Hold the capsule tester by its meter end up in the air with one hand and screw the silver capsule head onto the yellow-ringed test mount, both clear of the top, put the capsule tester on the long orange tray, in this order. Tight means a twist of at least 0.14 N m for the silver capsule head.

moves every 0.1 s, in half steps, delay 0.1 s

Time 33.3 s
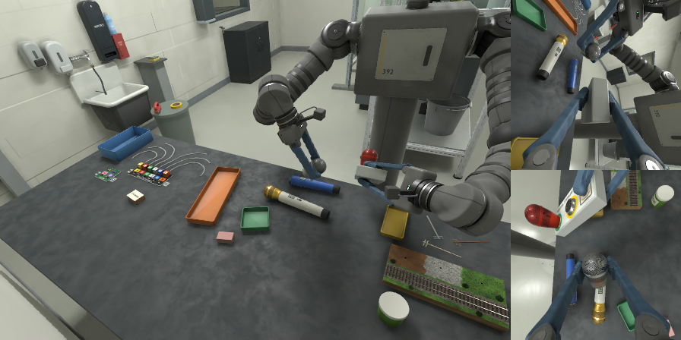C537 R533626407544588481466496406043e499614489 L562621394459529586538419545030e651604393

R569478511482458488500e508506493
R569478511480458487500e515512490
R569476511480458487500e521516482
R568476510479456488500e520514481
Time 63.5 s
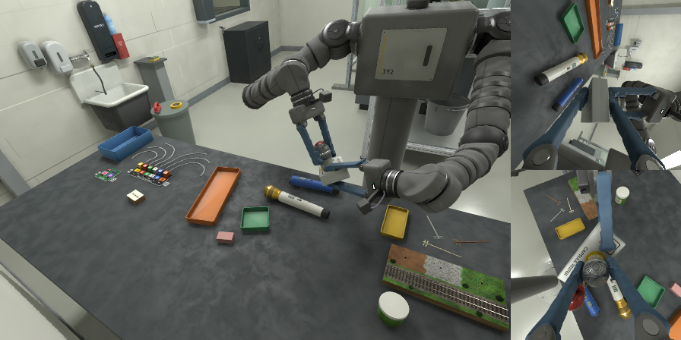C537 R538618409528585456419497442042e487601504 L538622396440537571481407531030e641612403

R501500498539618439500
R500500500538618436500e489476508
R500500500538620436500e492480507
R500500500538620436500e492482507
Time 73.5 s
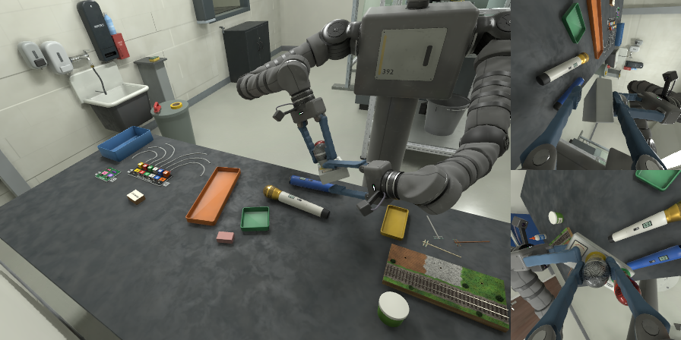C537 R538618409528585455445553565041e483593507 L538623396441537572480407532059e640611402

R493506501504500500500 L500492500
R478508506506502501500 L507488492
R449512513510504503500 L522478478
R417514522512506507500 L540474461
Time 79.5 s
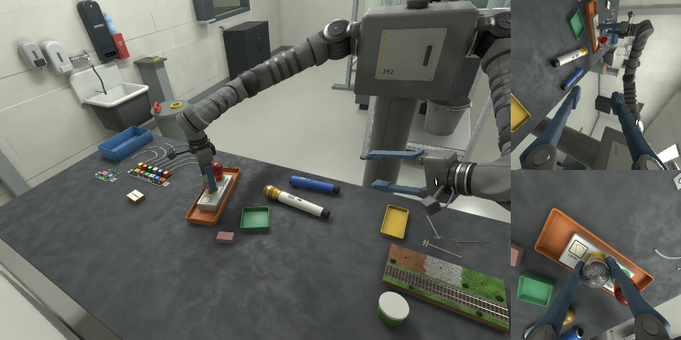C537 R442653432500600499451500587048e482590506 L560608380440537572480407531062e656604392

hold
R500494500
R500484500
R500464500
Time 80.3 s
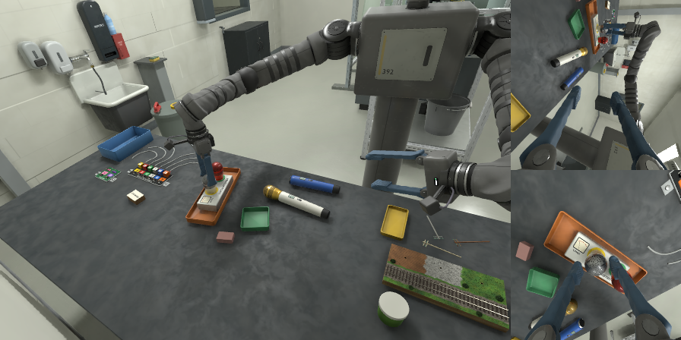C537 R443643432498600498451501587055e481587507 L560608380441537572480407531062e656604392

R528432520485500523500
R533442523480500528500
R535446524479500529500
R531456522481500526500
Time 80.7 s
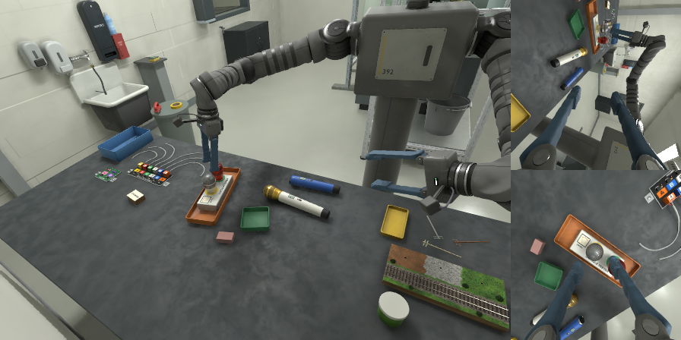C537 R447631436483598488451502587055e479581521 L560608380440536572480407531062e656604392

R525466516485500519500
R516480509491500511500
R507492504495500504500
R502498501
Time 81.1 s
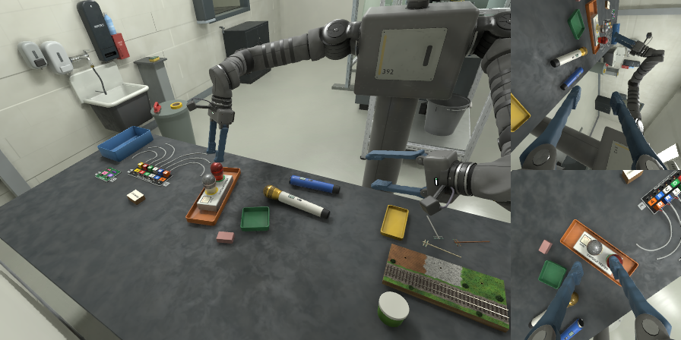C537 R451626438472594480451503587055e479576533 L560608380440537572480407531062e656604392

hold
R499500502500500500500
R500500500
hold
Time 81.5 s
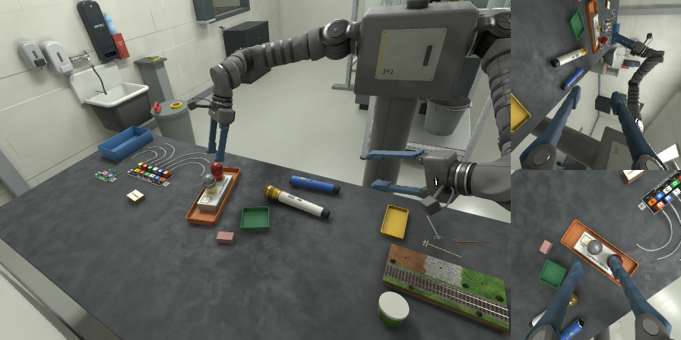C537 R451626439472594480451504587055e479575534 L560608380441537572480407531062e656604392

hold
hold
hold
hold
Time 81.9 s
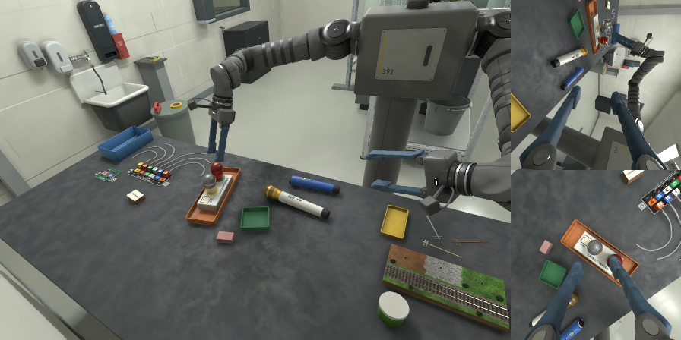C537 R451626438472594480451504587055e479576534 L560608380441537572480407531062e656604392

hold
hold
hold
hold
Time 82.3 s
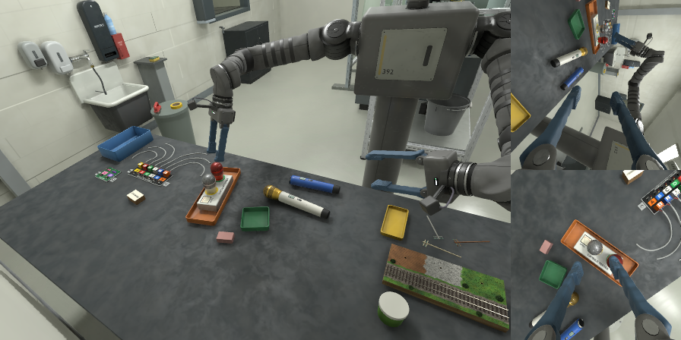C537 R451626438472594480451504587055e479576534 L560608380441537572480407531062e656604392

done
